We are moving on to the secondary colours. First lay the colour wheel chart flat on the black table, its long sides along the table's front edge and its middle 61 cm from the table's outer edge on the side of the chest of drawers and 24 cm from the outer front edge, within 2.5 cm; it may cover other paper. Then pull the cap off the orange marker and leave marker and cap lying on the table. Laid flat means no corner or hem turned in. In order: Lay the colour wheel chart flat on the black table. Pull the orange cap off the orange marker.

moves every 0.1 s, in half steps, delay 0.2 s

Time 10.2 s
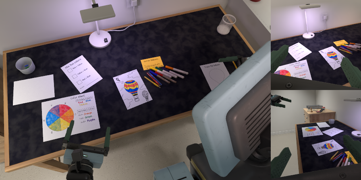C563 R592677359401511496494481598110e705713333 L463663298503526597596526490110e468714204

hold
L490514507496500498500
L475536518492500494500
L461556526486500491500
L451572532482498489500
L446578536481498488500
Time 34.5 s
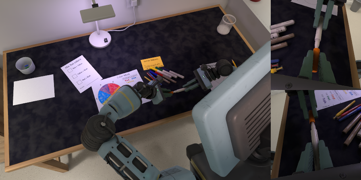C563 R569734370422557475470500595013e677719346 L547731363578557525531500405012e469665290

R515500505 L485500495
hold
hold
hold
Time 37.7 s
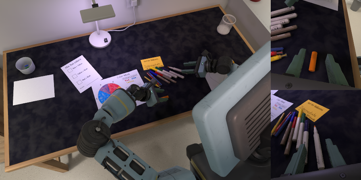C563 R573732403423557529536500593055e678718346 L540730361578557525531500405057e466664285

R543448482e524502491 L457448486
R532464487e514506492 L468462489e492476474
R514482495e504502496 L485480495
R504494499e499500499
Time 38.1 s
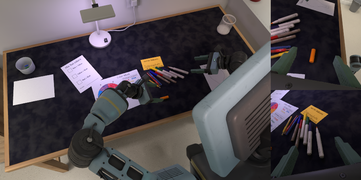C563 R582720399423557529535500594077e685716345 L531718358578557525531500405077e462657277

R500500500
L500500500
hold
hold
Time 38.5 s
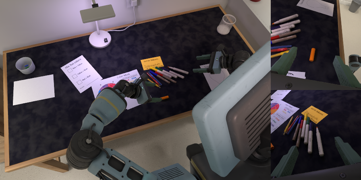C563 R582719399423557529535500594077e685716344 L530717358578557525531500405077e462656276

hold
hold
hold
hold
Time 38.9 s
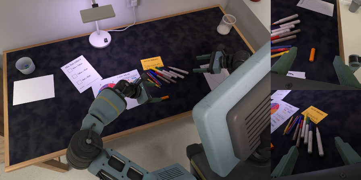C563 R582719399423557529535500594077e685716344 L530717358578557525531500405077e462656276

hold
hold
hold
hold
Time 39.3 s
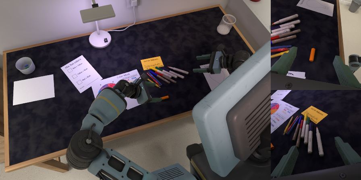C563 R582719399423557529535500594077e685716344 L530717358578557525531500405077e462656276

done
